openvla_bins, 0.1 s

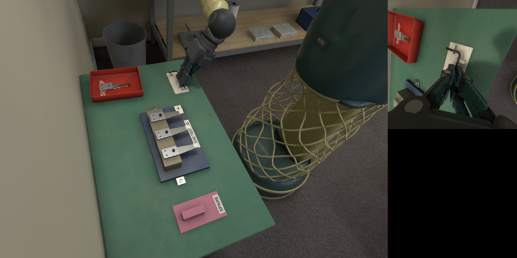R -41 -190 834, -56 60 57, 75 9 65, 3. Camera 605, 11 -57 -81

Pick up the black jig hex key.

129 125 124 130 127 125 1
